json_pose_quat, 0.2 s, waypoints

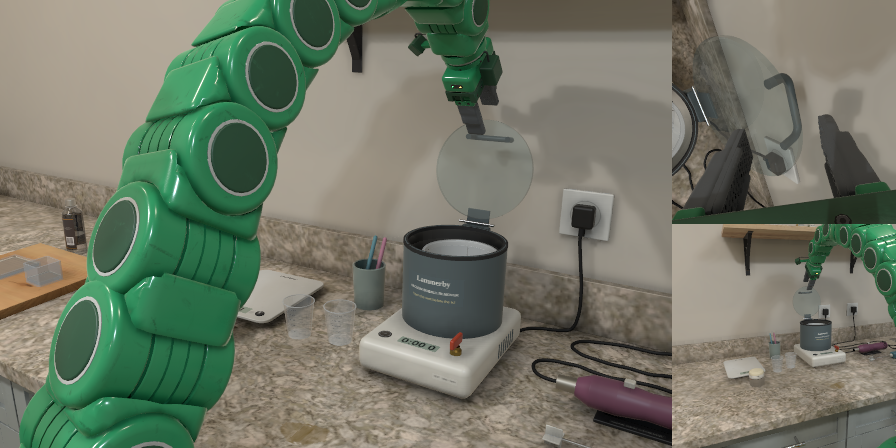R 21 -795 393, -2 -65 -76, -3 -76 65, 56. Camera -352 209 521, 53 -80 -29, -83 -55 -1
{"arm": {"position": [0.021, -0.795, 0.393], "rotation": [0.347, 0.938, -0.015, -0.004], "gripper": 0.056}}

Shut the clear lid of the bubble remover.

{"arm": {"position": [0.021, -0.812, 0.373], "rotation": [0.358, 0.934, -0.005, -0.008]}}
